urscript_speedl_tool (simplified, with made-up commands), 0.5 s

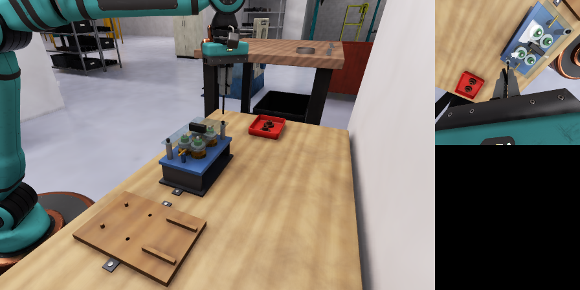R 20 179 625, 0 100 0, -92 0 -38, 4. Camera 412, 0 49 87, 100 0 0

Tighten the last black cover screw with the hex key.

speedl(in_tool([0.000, 0.002, 0.024, 0.00, 0.00, 0.00]), a=5)
rq_move(254)
